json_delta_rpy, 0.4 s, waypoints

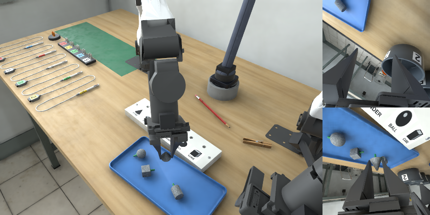R 360 76 877, 31 38 -87, -77 64 1, 23. L 383 307 930, 36 -28 -89, -17 92 -36, 75. Camera 640 335 1336, -55 -53 -64, -69 72 -1

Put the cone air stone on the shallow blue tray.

{"right": {"position": {"x": 2.1, "y": 3.2, "z": -6.9}, "rotation": {"roll": 0.2, "pitch": -0.1, "yaw": -0.1}, "grip": 0.30}}
